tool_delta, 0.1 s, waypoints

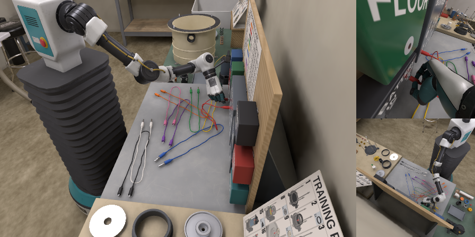R 196 754 1027, 42 91 -1, -5 2 -100, 0, tips 19 36 106, 18 58 109, 7 45 62, -10 44 56, -23 42 51. Base. Camera 1583, -3 64 77, 100 5 0

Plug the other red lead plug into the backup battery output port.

R514499503500501499499t503522484i506477483m500500500r500500500l500500500 B500500501
